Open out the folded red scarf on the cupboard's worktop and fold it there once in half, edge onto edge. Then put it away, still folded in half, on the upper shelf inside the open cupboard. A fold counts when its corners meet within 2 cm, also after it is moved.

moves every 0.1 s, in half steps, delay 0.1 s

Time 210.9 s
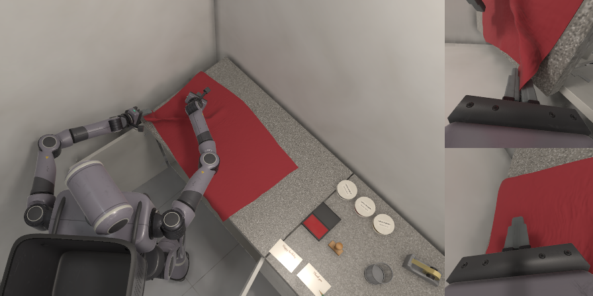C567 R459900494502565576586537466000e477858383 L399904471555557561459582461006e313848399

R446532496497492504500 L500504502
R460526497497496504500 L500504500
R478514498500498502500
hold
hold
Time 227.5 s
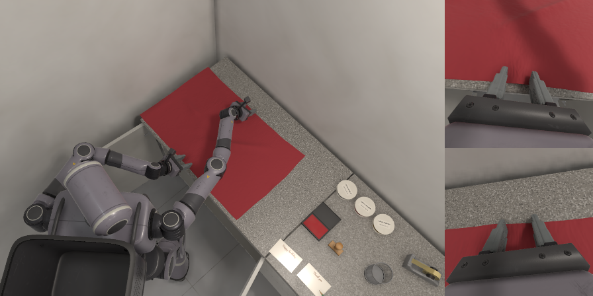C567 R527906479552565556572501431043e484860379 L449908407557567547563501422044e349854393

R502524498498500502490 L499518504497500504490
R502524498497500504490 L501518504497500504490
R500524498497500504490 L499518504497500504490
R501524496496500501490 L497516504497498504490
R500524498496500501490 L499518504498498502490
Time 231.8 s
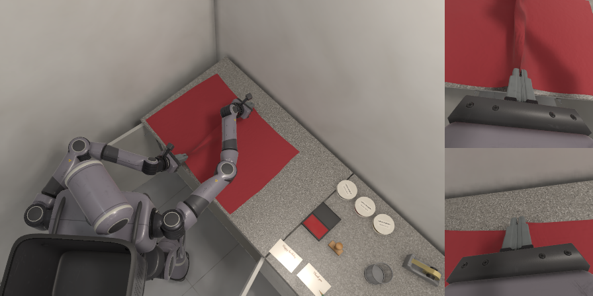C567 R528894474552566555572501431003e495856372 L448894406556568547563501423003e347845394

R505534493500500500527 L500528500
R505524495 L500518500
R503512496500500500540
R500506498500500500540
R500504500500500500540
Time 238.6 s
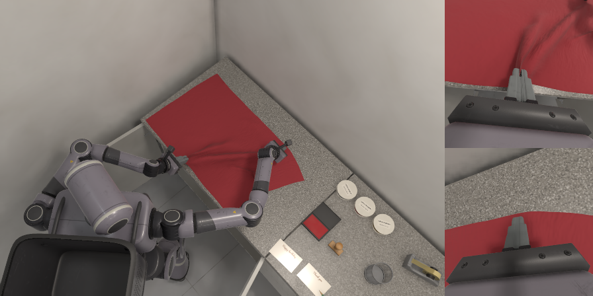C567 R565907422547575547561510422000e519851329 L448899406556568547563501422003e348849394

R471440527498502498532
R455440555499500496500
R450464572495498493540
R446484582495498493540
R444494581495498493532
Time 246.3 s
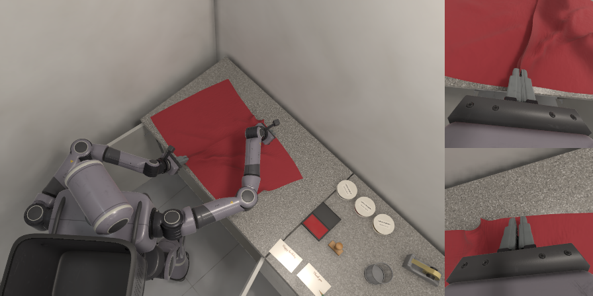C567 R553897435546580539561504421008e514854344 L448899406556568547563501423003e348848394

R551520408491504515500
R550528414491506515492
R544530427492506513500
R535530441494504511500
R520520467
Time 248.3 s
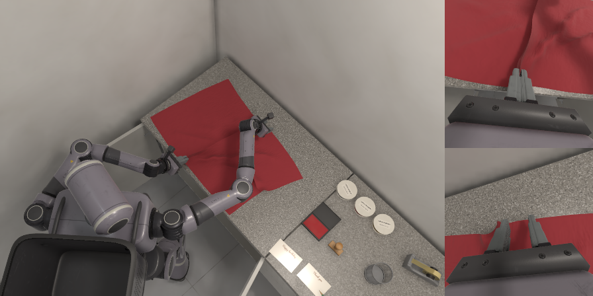C567 R546897449551575541559504419040e510856353 L448899406556568547563501423003e348848394

R471516550503498492500
R483510527
hold
hold
hold
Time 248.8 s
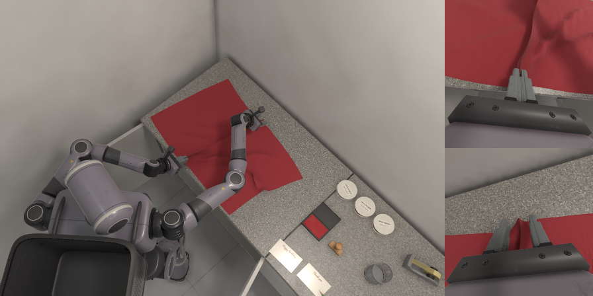C567 R540900458554572543560503420040e503858363 L448899406556568547563501423003e348849394

hold
hold
hold
R502500498
hold
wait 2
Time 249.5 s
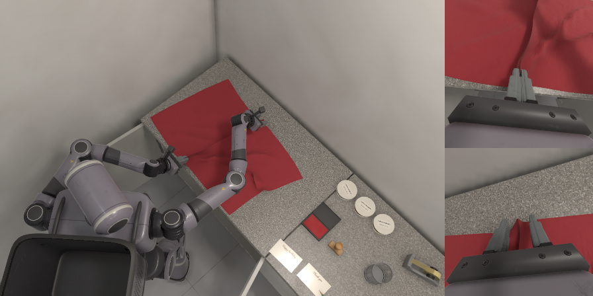C567 R541900458554572543560503420040e503858363 L448899406556568547563501423003e348849394

hold
R500514500502500500497
R500526500504500503500
R500530500
R500524500504500501500
R500514500502500500497
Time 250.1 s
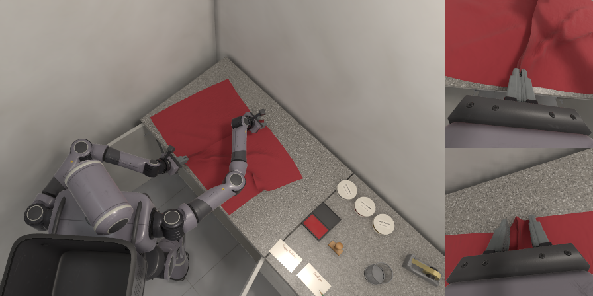C567 R541905458553572544560505420037e503860362 L448899406556568547563501423003e348849394

hold
hold
R498498500500500500496
hold
hold
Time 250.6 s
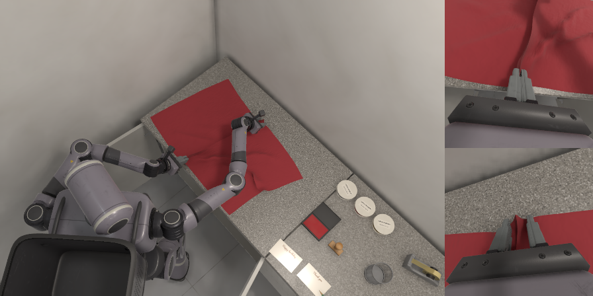C567 R540906458553572545560505420032e503861362 L448899406556568547563501423003e348849394

hold
R502500500500500500492
hold
hold
hold
R498500500500500500492
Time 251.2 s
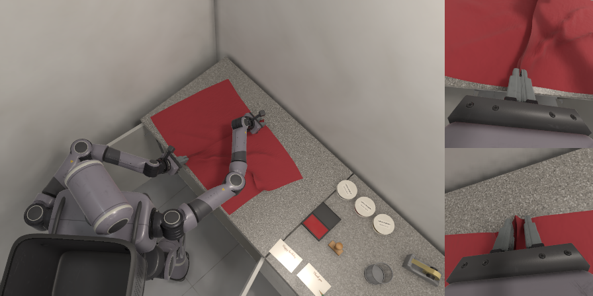C567 R541906458553572545560505420024e503861362 L448899406556568547563501423003e348849394

hold
hold
hold
R502502500500500500493
hold
hold
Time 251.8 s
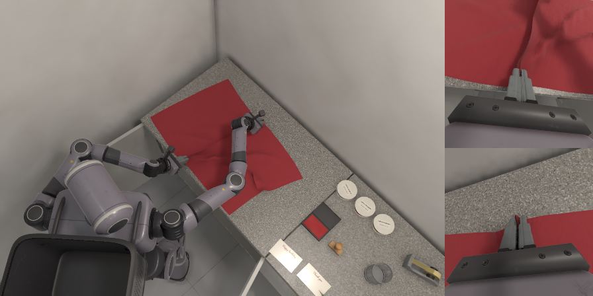C567 R541906458553572545560505420008e503861362 L448899406556568547563501423003e348849394

hold
R498500500500500500495
hold
hold
hold
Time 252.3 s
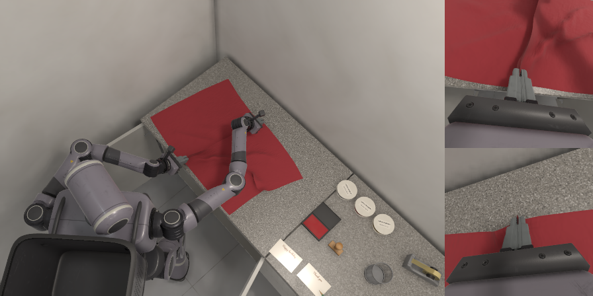C567 R540906458553572545560505420003e503861362 L448899406556568547563501423003e348849394

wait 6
R506462479500502500500 L498472491500506498500
R510424457500504500500 L495442483500510498500
R512406445502504500500 L494428479500510498500
R510410445502504500500 L496428479500512498500
R512410445502506500500 L498428479501512496500
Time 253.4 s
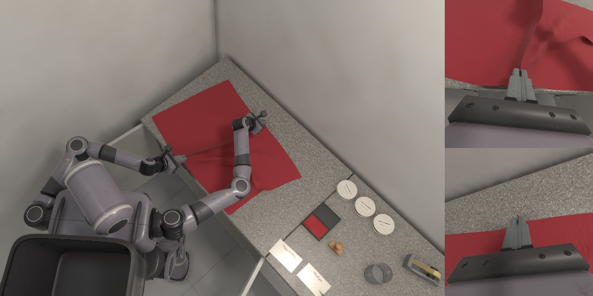C567 R542893451554572544558506419003e509856354 L447889403560567544559501419003e345844395

R510410445502506500500 L496428479501512494500e483460503
R510410443504506501500e524462456 L496426477501512494500
R509412443504506503500e521466453 L496424479501512496500
R509412441506506503500 L496424477501512496500
R509414443506506501500 L496422477503510494500
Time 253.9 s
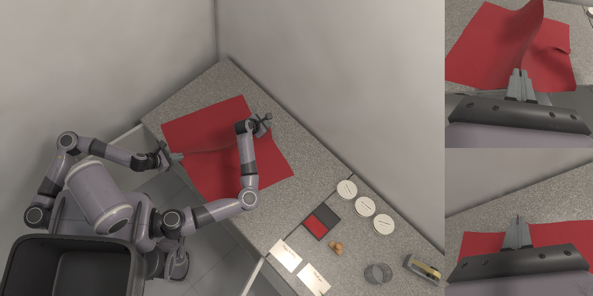C567 R544870435556571544554509416003e516847341 L446870397567565537550499413003e340833396

R510414443508506499500 L498420477503510494500
R509414443510508500500 L498420477503512494500
R509414441512508500500 L498420477503512492500
R509414441512508500500 L496418477503510492500
R507416440514508499500 L496416475503510492500
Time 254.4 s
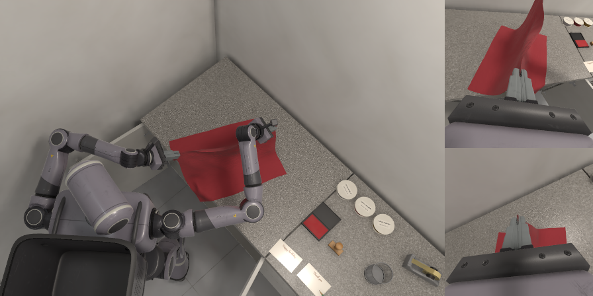C567 R547844417558567547548518414003e520842328 L446846390574559531539499408003e337823395

R507416440517508497500 L498414475503512492500
R507414438519510497500 L498414475503512492500
R507416438520510500500 L498412475506510491500e494462487
R507418438520510500500 L498412475506510491500
R507422442521508498500 L498416475506510491500
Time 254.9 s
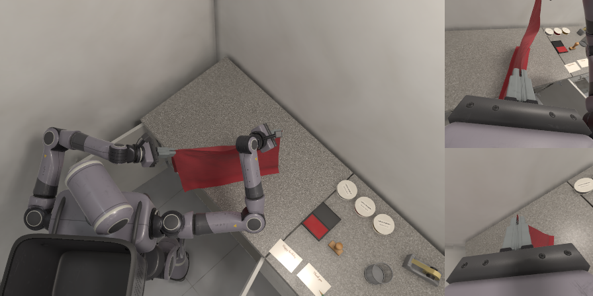C567 R548824402563559551542530414003e520840321 L445825384580554526531500405003e335815392

R505452464513506498500 L499448484
R502484488504502499500
hold
hold
hold
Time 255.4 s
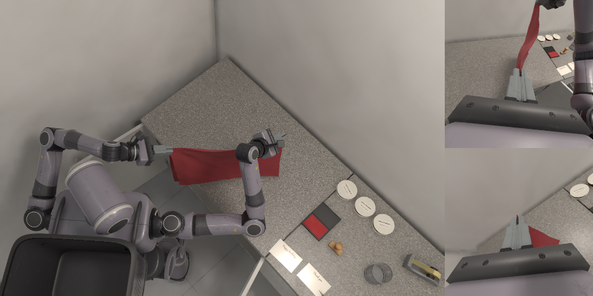C567 R549813394565553554539538416003e520839318 L445814380583550524527501404003e335811390

hold
R500500502
R498500502
hold
hold
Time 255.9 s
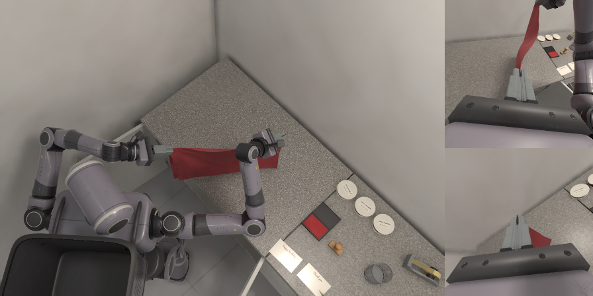C567 R549813394565553554539538416003e520839318 L445814380583550524527501404003e335811390

hold
hold
hold
hold
hold
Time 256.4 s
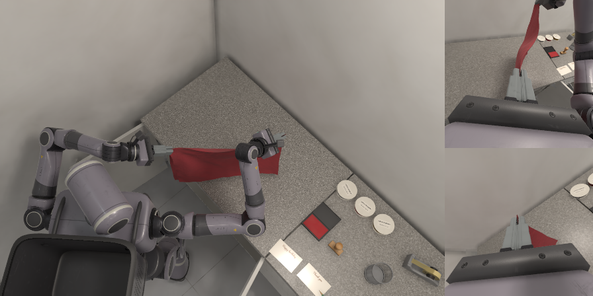C567 R549813394565553554539538416003e520839318 L445814380583550524527501404003e335811390

hold
hold
hold
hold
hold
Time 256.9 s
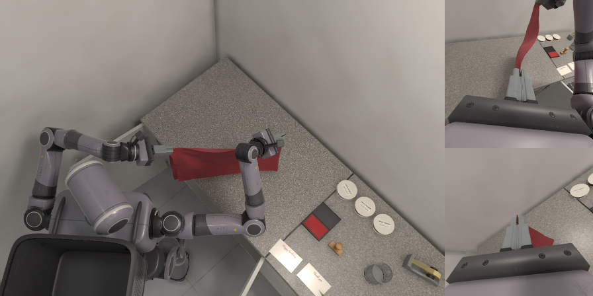C567 R549813394565553554539538416003e520839318 L445814380583550524527501404003e335811390

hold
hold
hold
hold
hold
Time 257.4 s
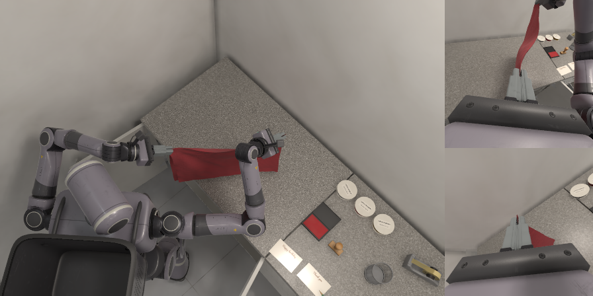C567 R549813394565553554539538416003e520839318 L445814380583550524527501404003e335811390

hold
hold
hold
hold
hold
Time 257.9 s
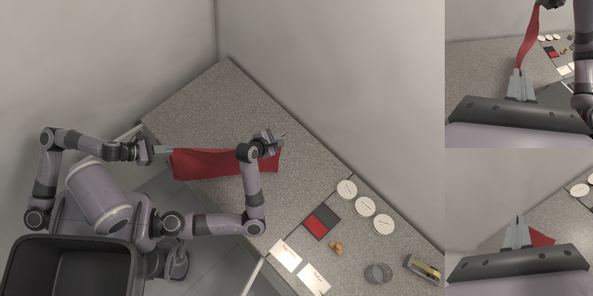C567 R549813394565553554539538416003e520839318 L445814380583550524527501404003e335811390

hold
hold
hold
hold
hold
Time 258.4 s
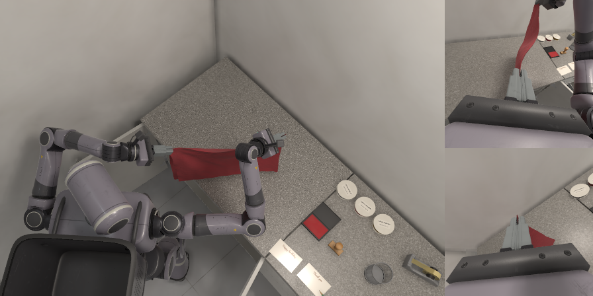C567 R549813394565553554539538416003e520839318 L445814380583550524527501404003e335811390

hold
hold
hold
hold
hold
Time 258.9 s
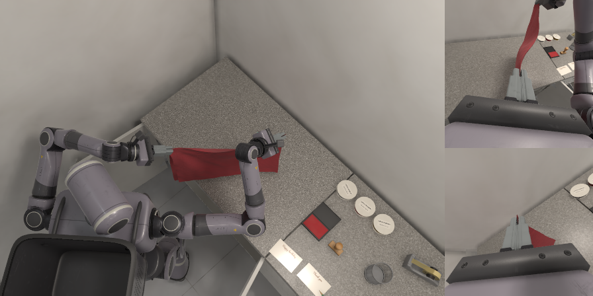C567 R549813394565553554539538416003e520839318 L445814380583550524527501404003e335811390

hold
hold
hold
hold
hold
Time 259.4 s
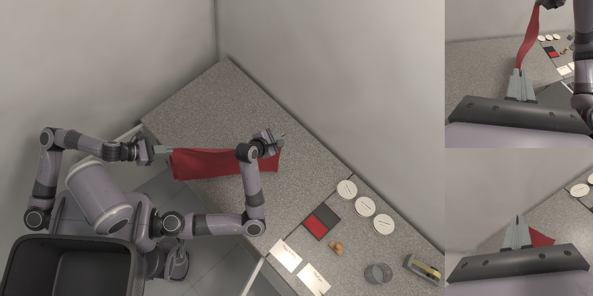C567 R549813394565553554539538416003e520839318 L445814380583550524527501404003e335811390

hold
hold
R500528522493500503500 L496530524501496504500
R498558544487500504500 L494562546501492508500
R497572558485500503500 L493576560500492510500
R496570556489500504500 L493572558502494511500
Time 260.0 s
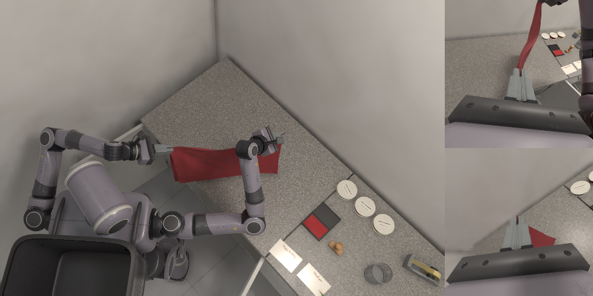C567 R549819399564557552539534414003e520840320 L444820385581552527530503405003e334814392

R494568554491498504500 L492570555504494509500
R494568556493498505500 L491570557503494507500
R491568557495498503500 L491570559503494507500
R491568557495500503500e495508530 L493568560503494507500
R491568557495498503500e494508533 L493566558503496507500
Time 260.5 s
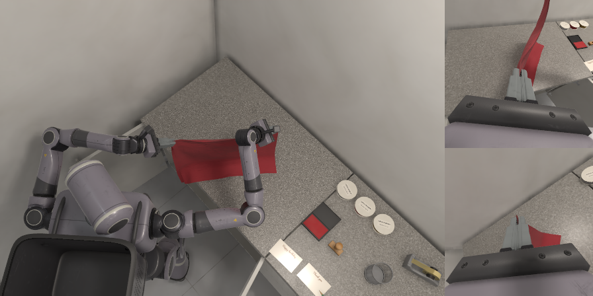C567 R547838415562563547539528412003e520842328 L442840401575558532535507407003e332823396

R491568557497498504500e495510536 L491566557503496507500
R491568557498498502500e492514535 L491568559503496505500
R491568557 L491566559503494505500
R491568557500496500500 L491566559503494505500
R491568557500494500500 L493568558503494505500
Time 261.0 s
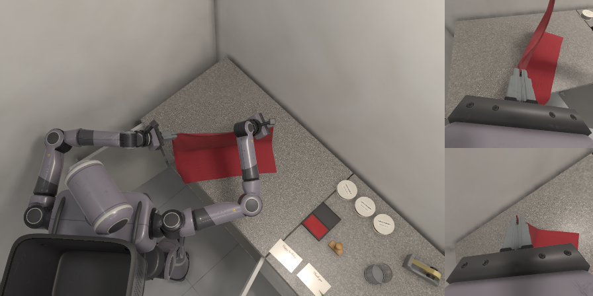C567 R545859432559566546539526412003e517846340 L440860419570561538539512409003e330834398

R491568557502494502500 L493568558502494502500
R491568559502492502500 L491568559502494502500
R491566559502492502500 L491566559502494502500
R491568559504492503500 L493566560504494503500
R491568559506492503500 L493566560504494503500e513524498
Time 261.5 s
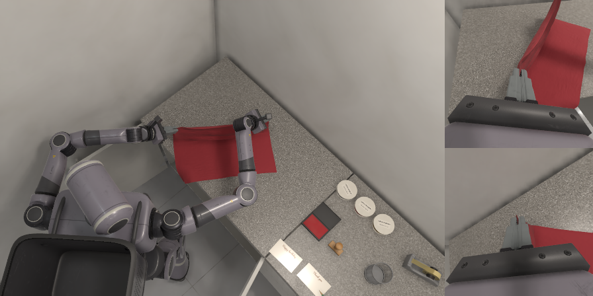C567 R543875447556566550544527415003e513851348 L438876433566562541543514411003e330842399

R491566559506492503500e474522542 L491566561504496503500e515526495
R491566561508494503500 L490564563505498505500
R491564561509494504500 L490566563507498505500
R490562563512492502500 L492562566508498503500
R490554567514490503500 L492552566508496501500
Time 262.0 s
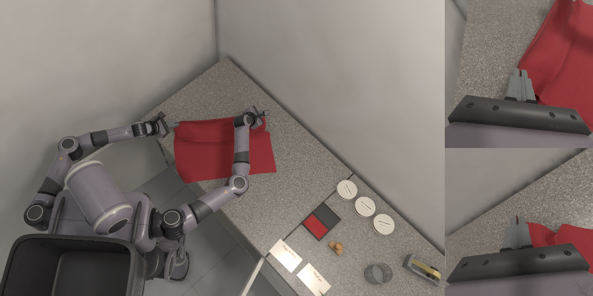C567 R541893463550565557549534419003e505858360 L436894450563563546544520413003e335851398

R490542563514490499500 L491540561508494499500
R493530552513492496500 L492530553507494495500
R497514530509494498500 L496514532505496495500
R498502512 L498506510
hold
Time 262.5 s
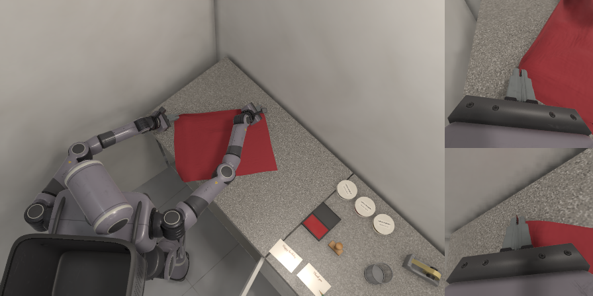C567 R539903478546558567555541427002e492862372 L434904464562559552548524415003e342858395

hold
hold
hold
hold
hold
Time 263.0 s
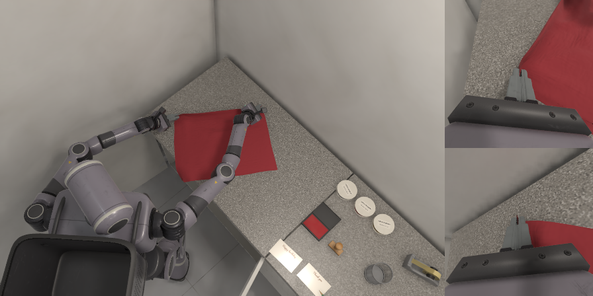C567 R539903478546557568555542428003e492862372 L434904464562559552548524416003e342858395

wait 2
R496478499500500500534 L494478501500500500534
R492454497500500500540 L490454500500500500540
R491442492500500500540 L486442497500500500540
R491448492500500500540 L489446496500500500540
R494468497500500500540 L492466499500500500540
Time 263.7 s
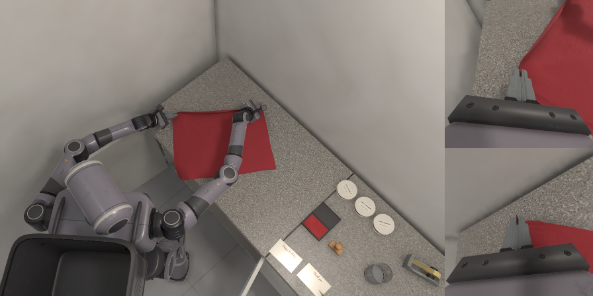C567 R538895477546558568555541428007e496860370 L432897464562559552548524416003e338854396

R496488499500500500518 L498488500500500500530
R500500500
hold
hold
hold
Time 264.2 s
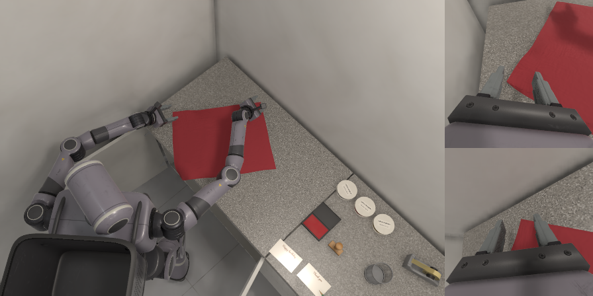C567 R537891476546558568555541427056e498859368 L431892464562559552548524416056e336852397

L500502500
hold
hold
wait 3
R483492462493502507489 L506496479496498501500
R464486420485504516477 L512490457492498501500
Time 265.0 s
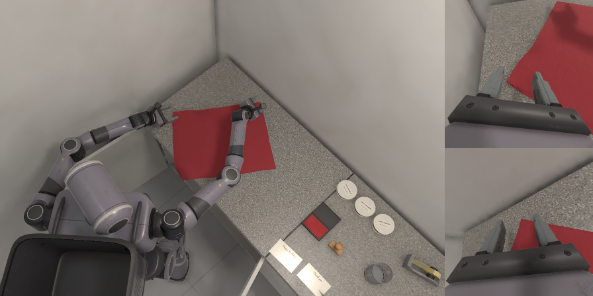C567 R535891474545560566554541426056e500859366 L432892462562560551548523416056e336851397

R456484398482506519500 L514486446492498501500
R452490396482506519465e552482428 L512490447492496501500
R452496398480508521500e543474435 L513494450492496501500
R454498394480508521494e536476439 L516494448492496501500
R452500394480510523500 L518494448492496501500e504488499
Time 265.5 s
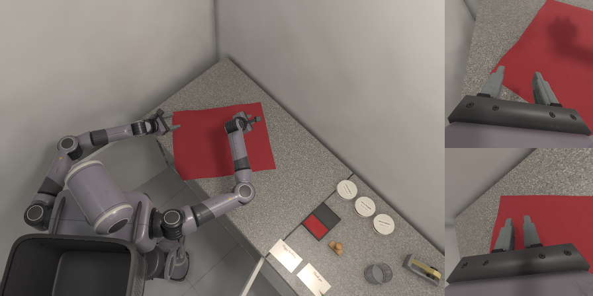C567 R524888449537575554543538418015e512855350 L435890449560563549551517416056e334849398

R452504396477510524495 L517496450492496501500e508486499
R452510396475512524500 L515498454494496501500
R450518393475514524500e515486452 L515500454491496502500
R450520395478514522500 L516496456494498501500
R452528398478514520490 L517500454494498501500
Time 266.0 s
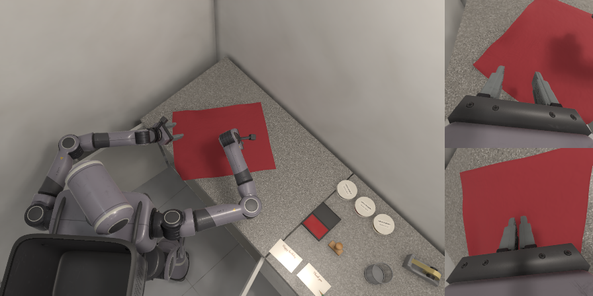C567 R511891422524590535527528408010e518851335 L439888437557567547554512417056e337846398

R455538404483510517500 L514504456
R459544415490506512500 L514500458498498500500
R467550437495504505500 L510498467
R479552462 L506500477
R489536482498500502500
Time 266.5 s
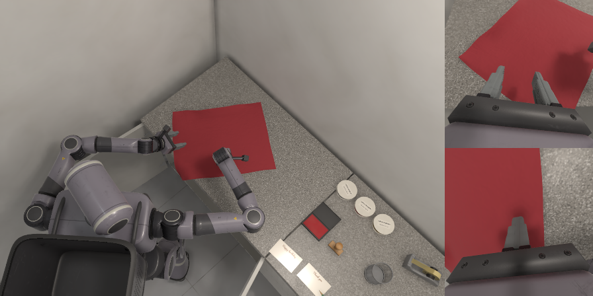C567 R500902401517596524518521404000e520846322 L442889426557568547556510417056e339845397

L501500496
hold
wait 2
R500502500
hold
R500504500
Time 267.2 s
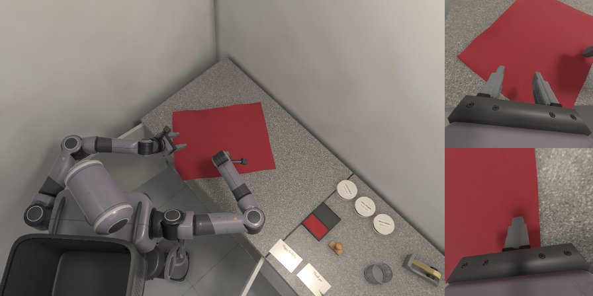C567 R499906399516596524518521404000e520846321 L443889425557568546555510417056e340845397

R500504500
R500504500
hold
R500502500
hold
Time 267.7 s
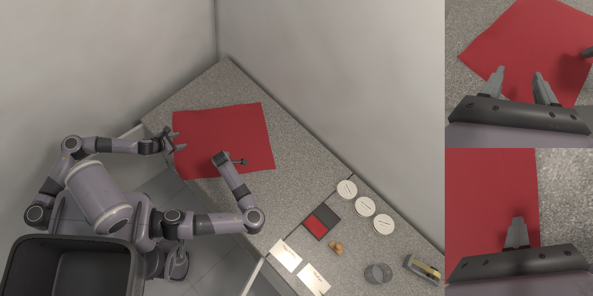C567 R499907399516596524518521404000e520846321 L443889425557568546555510417056e340845397

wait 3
R500502500
hold
R500504500
R500504500
R500504500
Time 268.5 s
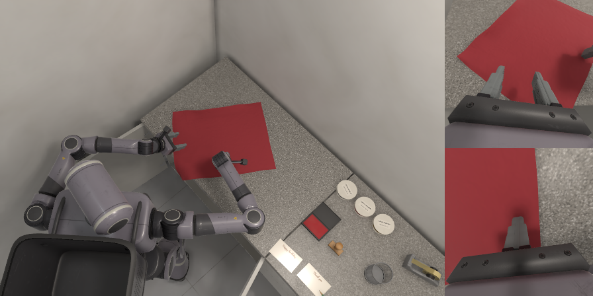C567 R499907399516596524518521404000e520846321 L443889425557568546555510417056e340845397

hold
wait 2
R500502500
hold
R500504500
hold
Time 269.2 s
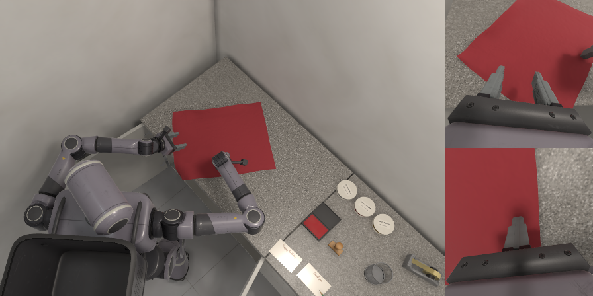C567 R499908399516596524518521404000e520847321 L443889425557568546555510417056e340845397

R500504500
hold
hold
hold
R511504494
R536502480500502498500
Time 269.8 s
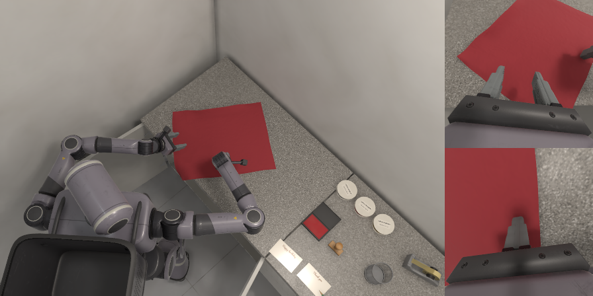C567 R500908399516596524518521404000e520847321 L443889425557568546555510417056e340845397

R557502466499502496500
R564504461
R564504461498500498500
R564502463499500496500
R564502463
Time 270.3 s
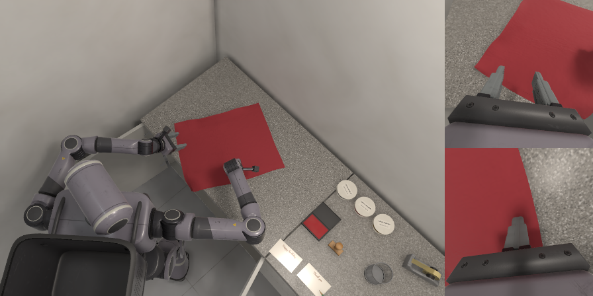C567 R514908391519595524518520404000e520839311 L443889425557568546555510417056e340845397

R564504463
R552504469498502498500
R528504481
R509504494
hold
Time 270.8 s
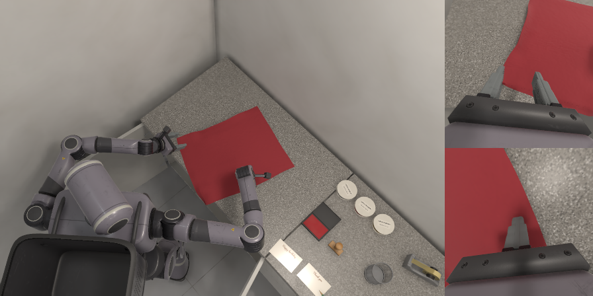C567 R526908384521595523518520404000e518833303 L443889425557568546555510417056e340845397

hold
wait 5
R515504497500498498500
R539504489
R558504482500498498500
R566504482501496496500
